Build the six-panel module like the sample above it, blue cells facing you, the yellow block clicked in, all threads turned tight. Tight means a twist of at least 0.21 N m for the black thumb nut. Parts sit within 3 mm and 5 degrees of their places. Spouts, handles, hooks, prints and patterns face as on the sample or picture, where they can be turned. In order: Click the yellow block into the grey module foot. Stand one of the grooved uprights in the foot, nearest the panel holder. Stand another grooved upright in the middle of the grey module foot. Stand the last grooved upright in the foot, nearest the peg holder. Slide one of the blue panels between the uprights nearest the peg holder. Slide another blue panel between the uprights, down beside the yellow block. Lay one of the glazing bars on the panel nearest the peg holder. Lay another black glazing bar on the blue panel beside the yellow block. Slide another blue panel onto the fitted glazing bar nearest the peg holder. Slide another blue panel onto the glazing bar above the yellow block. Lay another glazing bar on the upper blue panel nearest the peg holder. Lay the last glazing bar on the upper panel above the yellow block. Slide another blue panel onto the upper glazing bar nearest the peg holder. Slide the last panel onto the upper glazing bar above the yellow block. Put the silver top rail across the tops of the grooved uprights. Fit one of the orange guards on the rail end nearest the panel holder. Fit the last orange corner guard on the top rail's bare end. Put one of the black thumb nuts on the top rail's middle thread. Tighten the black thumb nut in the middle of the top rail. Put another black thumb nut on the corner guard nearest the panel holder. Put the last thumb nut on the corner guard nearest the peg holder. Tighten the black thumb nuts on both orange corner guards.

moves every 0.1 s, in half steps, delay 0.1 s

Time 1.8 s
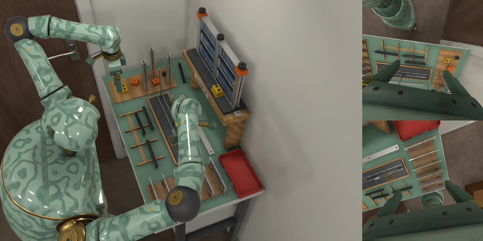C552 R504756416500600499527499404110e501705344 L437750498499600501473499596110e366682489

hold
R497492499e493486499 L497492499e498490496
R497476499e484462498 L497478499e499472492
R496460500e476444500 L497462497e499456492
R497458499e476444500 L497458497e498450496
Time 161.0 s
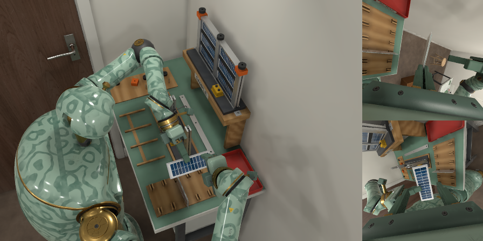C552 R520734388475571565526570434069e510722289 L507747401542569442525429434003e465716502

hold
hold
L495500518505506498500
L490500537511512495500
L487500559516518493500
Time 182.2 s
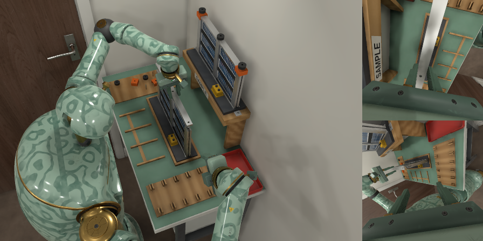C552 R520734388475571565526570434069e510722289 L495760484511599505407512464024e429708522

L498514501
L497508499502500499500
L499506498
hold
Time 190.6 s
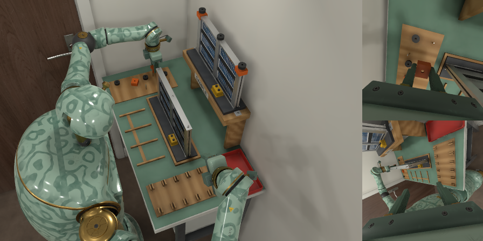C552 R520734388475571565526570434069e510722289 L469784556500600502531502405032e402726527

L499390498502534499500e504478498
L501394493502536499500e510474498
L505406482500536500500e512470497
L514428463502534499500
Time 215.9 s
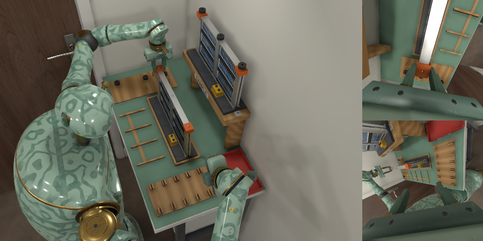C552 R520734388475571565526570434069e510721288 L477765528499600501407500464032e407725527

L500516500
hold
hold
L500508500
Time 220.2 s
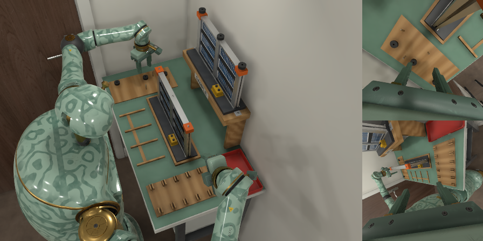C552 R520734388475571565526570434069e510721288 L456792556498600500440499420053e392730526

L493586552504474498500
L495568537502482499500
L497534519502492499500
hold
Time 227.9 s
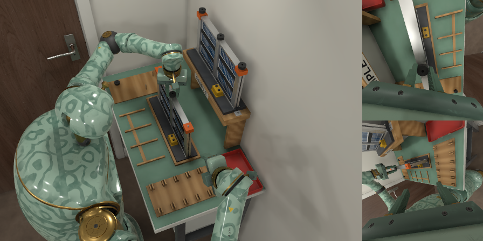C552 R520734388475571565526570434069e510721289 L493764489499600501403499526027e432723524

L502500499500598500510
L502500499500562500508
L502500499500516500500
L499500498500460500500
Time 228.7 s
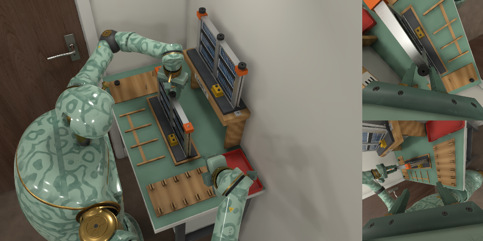C552 R520734388475571565526570434069e510721288 L493764489499600501402499522035e432723524

L498500501500390500500
L497500499500388500500
L499500498500388500500
L497500499500390500500e507522497
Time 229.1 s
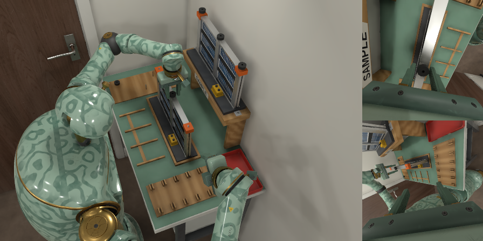C552 R520734388475571565526570434069e510721288 L493764489499600501417500444035e433726524

L498500501500392500500
L498500501500390500500
L499500498500390500500
L499500498502390499500e501506502
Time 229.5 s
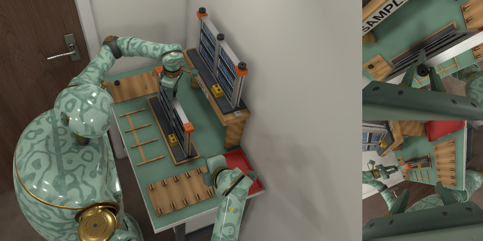C552 R520734388475571565526570434069e510721288 L493764489499600500482500402035e434731523

L499500498502390499500
L499498498500390500500e500498500
L499498498500390500500
L497500499500392500500e500496500
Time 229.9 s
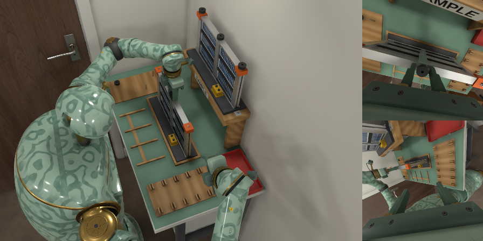C552 R520734388475571565526570434069e510721288 L493764489499600501559501419035e434731523

L499500498500390500500e498496501
L502498499500390500500
L502498499500388500500e500498500
L500500500500388500500
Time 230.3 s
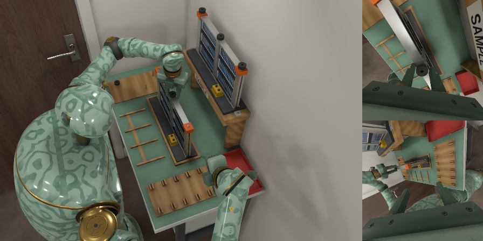C552 R520734388475571565526570434069e510721288 L493764489499600501599501486035e434731523

L500498500500390500500e498498501
L499500498500392500500
L500498500500392500500e502500499
L500500500500390500500e498498501
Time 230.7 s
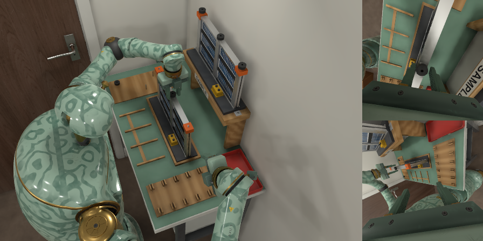C552 R520734388475571565526570434069e510721288 L493764489499600501578501562035e435731523

L500500500500398500500
L497498499500434500500
hold
hold
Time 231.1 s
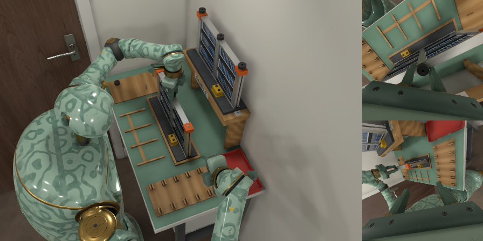C552 R520734388475571565526570434069e510721288 L493764489499600501530500595035e435732523

L500500500500500500465
hold
hold
hold
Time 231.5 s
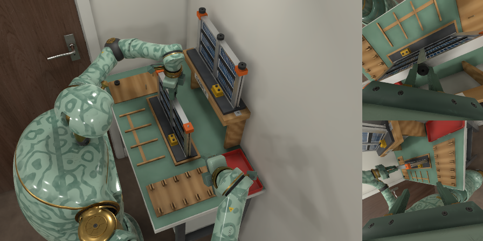C552 R520734388475571565526570434069e510721288 L493764489499600501530500595025e435732523

L498500501500508500500
L497500499500546500500
L497500499500586500500
L498500501500606500500
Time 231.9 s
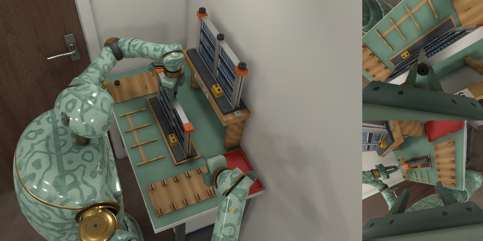C552 R520734388475571565526570434069e510721288 L493764489499600501558500581025e434730523

L498500501500610500500
L498500501500610500500
L499500503500610500500
L499500503500610500500
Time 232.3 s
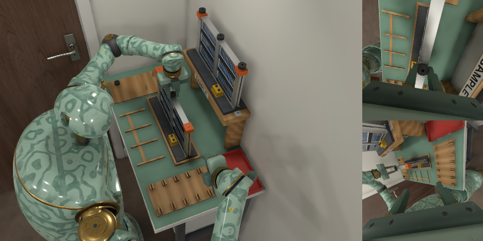C552 R520734388475571565526570434069e510721288 L493764489499600500599501515025e433726524

L499500503500610500500
L502500504500610500500
L502500504502610499500
L502500504502610499500
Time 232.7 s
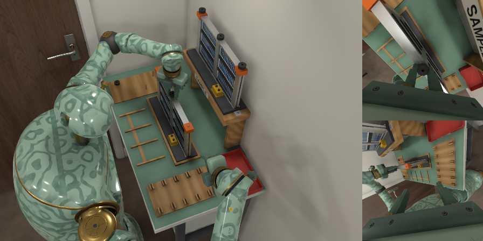C552 R520734388475571565526570434069e510721288 L492764489499600500579501439025e432723524

L502500504502610499500
L503500503502610499500
L503500503502612499500
L505500502502610499500
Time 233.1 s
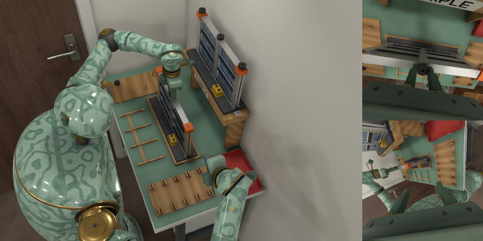C552 R519734388475571565526570434069e510721288 L492764489499600500510500401025e431720524

L504500500502610499500
L504500500501610497500
L505500498501612497500
L505498498502610499500
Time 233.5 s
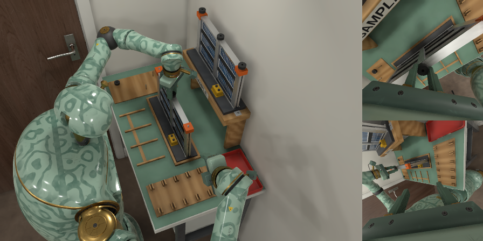C552 R520734388475571565526570434069e510721288 L492764490499600501436500424025e430717524

L505498496500610500500
L505498496499610498500
L504498494499612498500
L504498494500612500500
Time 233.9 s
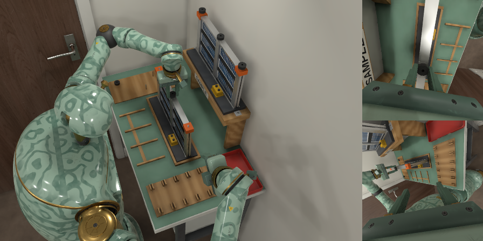C552 R520734388475571565526570434069e510721288 L493764490499600501400499493025e430715523

L504496494500610500500
L501496493498610501500
L501496493498604501500
L499496494500566500500
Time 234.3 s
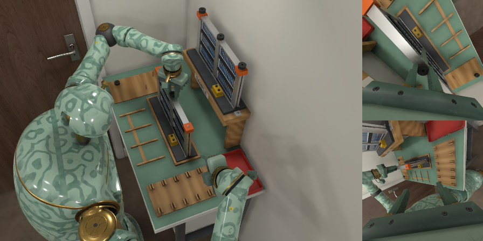C552 R520734388475571565526570434069e510721288 L493764490500600501425499566025e430713523

L499496494500526500500
hold
hold
L499496494500500500510
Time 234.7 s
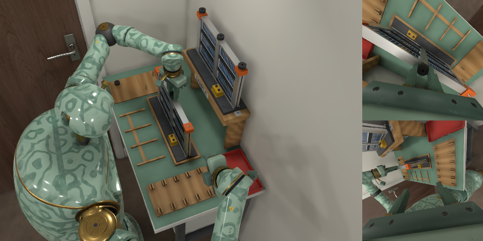C552 R520734388475571565526570434069e510721288 L493764490500600501433499574025e430713523

hold
hold
hold
L499500503500492500500
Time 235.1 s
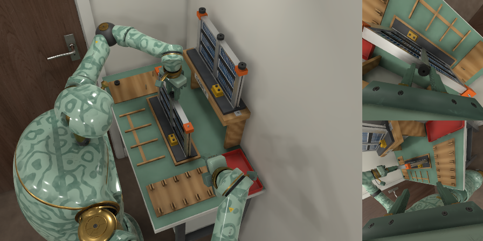C552 R520734388475571565526570434069e510721288 L493764489500600501433499574035e430712523

L499500503500454500500
L498498501500414500500
L497500499500394500500e501506502
L497500499499392498500
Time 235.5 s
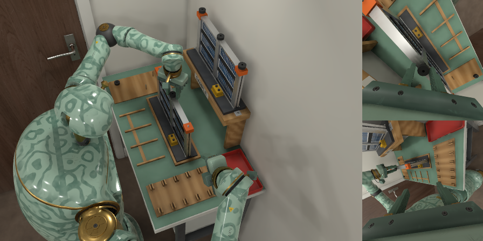C552 R520734388475571565526570434069e510721288 L493764489499600501405499532035e430714523

L498500501499390498500
L498500501500390500500
L500500500500388500500
L499500498500388500500
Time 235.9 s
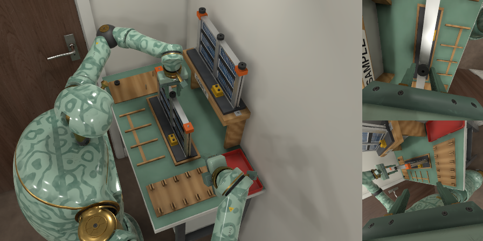C552 R520734388475571565526570434069e510721288 L493764489499600501407500463035e430715523

L497500499499390498500
L497500499499390498500
L498500501500390500500
L500500500500388500500
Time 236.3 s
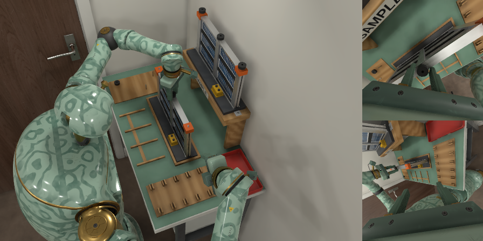C552 R520734388475571565526570434069e510721288 L493764489499600501472500404035e431719524

L499500498500390500500
L499498498500392500500
L499498498500390500500e503508501
L499500498500388500500
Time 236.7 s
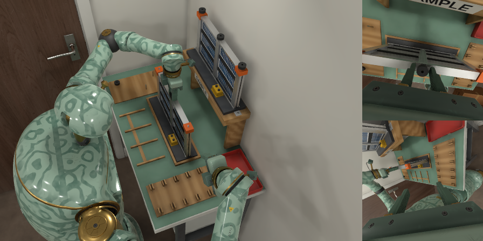C552 R520734388475571565526570434069e510721288 L493764489499600501550501414035e431721524

L500500500500390500500
L500498500500390500500
L499498498500390500500
L500498500500390500500
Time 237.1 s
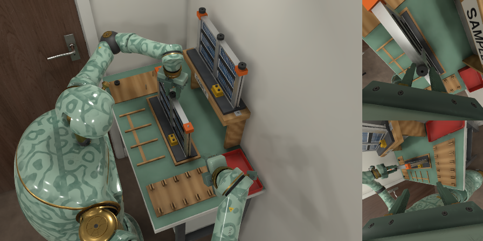C552 R520734388475571565526570434069e510721288 L493764489499600500597501476035e432724524

L500500500500390500500
L500500500500390500500
L499500498500390500500
L500498500500390500500
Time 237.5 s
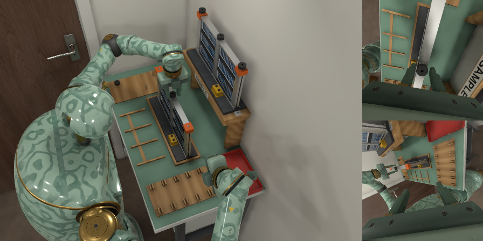C552 R520734388475571565526570434069e510721288 L493764489499600500584500554035e433728524

L500498500500390500500
L500500500500398500500
L500500500500434500500
hold
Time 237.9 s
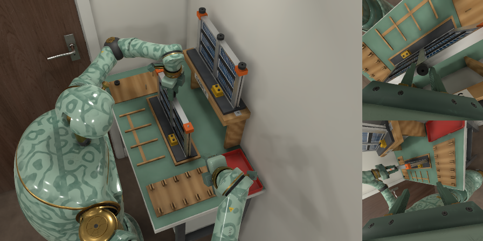C552 R520734388475571565526570434069e510721288 L493764489499600501532500595035e434731523

L497500499500496500500
L497500499500500500465
hold
L500498500
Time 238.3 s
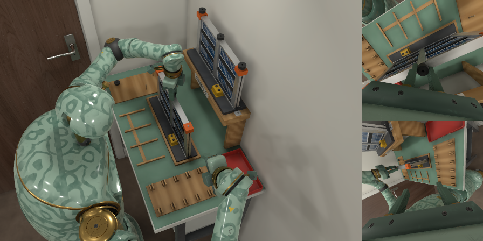C552 R520734388475571565526570434069e510721288 L493764489499600501530500595027e434731523

hold
L500498500500508500500
L500498500500546500500
L500498500500586500500
L500498500500606500500
